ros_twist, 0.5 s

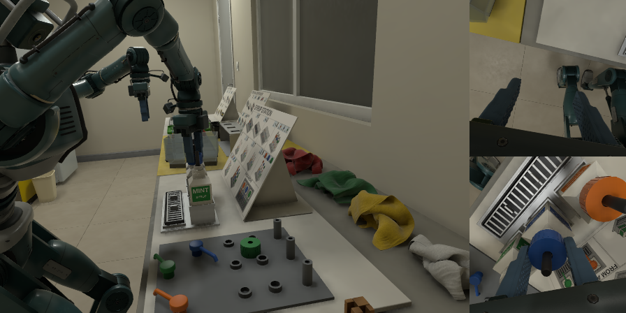R 433 -57 171, 1 -1 -100, 69 72 0, 41. L 344 287 252, 1 0 -100, -18 -98 0, 65. Base. Camera 241 -903 392, 33 91 -26, 93 -36 -5

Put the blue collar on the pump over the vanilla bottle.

right_twist: {linear: {x: 0.001, y: -0.001, z: -0.001}, angular: {x: 0.01, y: -0.01, z: -1.28}}
right_gripper: {position: 0.056}
left_twist: {linear: {x: 0.000, y: 0.000, z: 0.000}, angular: {x: 0.00, y: 0.00, z: 0.00}}
left_gripper: {position: 0.065}
cmd_vel: {linear: {x: 0.000, y: 0.000}, angular: {z: 0.000}}
